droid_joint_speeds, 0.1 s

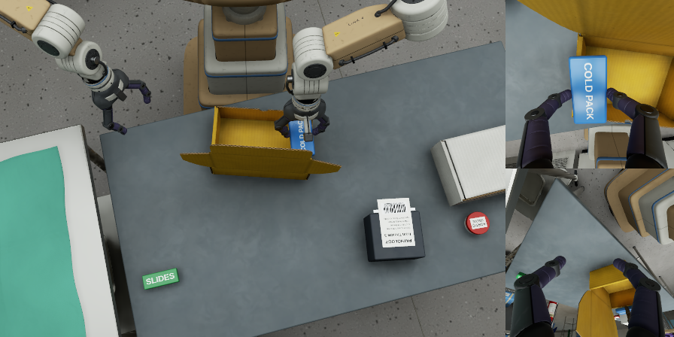R joints 110 55 -108 123 -66 4 15, 370 -266 145, 16 24 -96, -81 59 1, 74, tips 0 -46 146, 0 45 147. L joints 108 10 -113 99 -68 4 -89, 415 127 112, 16 1 -99, 6 -100 0, 51, tips 0 33 146, 0 -34 146. Torso joints 514. Base. Camera 789 0 1280, -24 1 -97, 3 100 0

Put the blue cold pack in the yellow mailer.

[0.00, -0.02, 0.00, 0.00, 0.00, 0.00, 0.02, 0.41, 0.000, 0.000, 0.000, 0.000, 0.000, 0.000, -0.30, -0.43, -0.15, -0.56, 0.26, -0.07, -0.49, 0.72, 0.000, 0.000, 0.000, 0.000, 0.000, 0.000, 0.000, 0.000, 0.000, 0.00]
